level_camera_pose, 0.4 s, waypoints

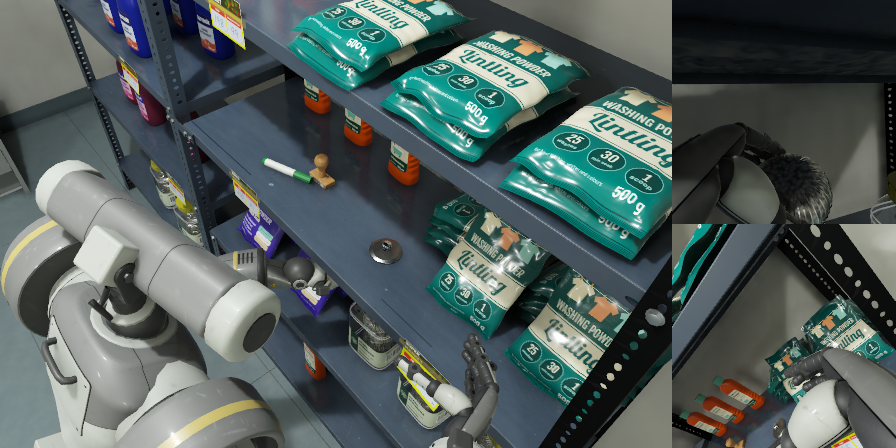R 116 552 318, -42 7 91, 89 24 39, 81, tips 13 -10 103, 18 89 104, 3 90 105, -11 90 102, -24 88 86. L 109 1005 740, 73 61 -32, -66 47 -59, 74, tips 12 3 105, 18 -84 106, 3 -84 105, -10 -80 102, -24 -80 90. Camera 1741, 0 73 69, 100 0 0
R529638330458507591589524539081t500500500i500500500m500500500r500500500l500500500 L527751435573561468434547441074t500500500i500500500m500500500r500500500l500500500

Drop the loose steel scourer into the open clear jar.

L527751434573560466434547441061t501500500i500499500m500499500r500500501
